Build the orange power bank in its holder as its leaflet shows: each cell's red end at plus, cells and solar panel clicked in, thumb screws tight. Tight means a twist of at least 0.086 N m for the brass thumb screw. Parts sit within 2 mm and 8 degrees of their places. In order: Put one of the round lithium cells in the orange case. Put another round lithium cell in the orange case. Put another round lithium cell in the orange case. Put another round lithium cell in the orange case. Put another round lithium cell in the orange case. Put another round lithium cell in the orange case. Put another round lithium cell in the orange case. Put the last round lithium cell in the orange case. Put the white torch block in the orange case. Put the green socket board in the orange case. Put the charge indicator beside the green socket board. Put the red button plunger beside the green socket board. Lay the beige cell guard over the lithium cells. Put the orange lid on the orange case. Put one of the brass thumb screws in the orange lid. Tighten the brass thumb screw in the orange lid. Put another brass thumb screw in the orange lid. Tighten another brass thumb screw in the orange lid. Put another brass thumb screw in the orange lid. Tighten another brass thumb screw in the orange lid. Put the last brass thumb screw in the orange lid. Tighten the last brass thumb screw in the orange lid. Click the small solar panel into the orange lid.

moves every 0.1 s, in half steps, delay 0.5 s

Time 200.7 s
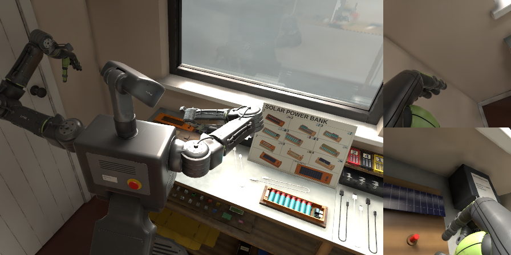C539 R522737529506600502583493556007t515531625i515563626m506543574r490540566l479539559e555665472 L362655540500600499477499403096t515512623i521394624m504394625r487393622l472396602e324655469

hold
R501498496
R503498494
hold
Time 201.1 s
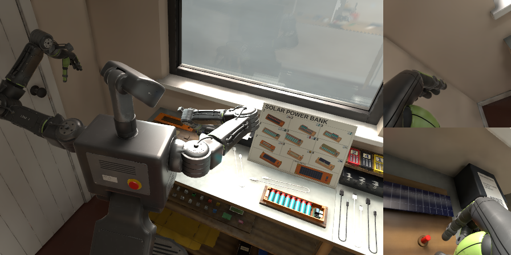C539 R521739530506600502583494555007t515531625i515563626m506543574r490540566l479539559e555665473 L362655540500600499477499403096t515512623i521394624m504394625r487393622l472396602e324655469

hold
hold
R499508513
R497518525
R497526525
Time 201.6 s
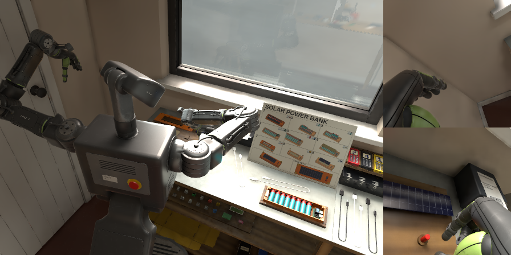C539 R521739530506600502583494555007t515531625i515563626m506543574r490540566l479539559e555665473 L362655540500600499477499403096t515512623i521394624m504394625r487393622l472396602e324655469

R500526517501500501500
R501516507
hold
hold
hold
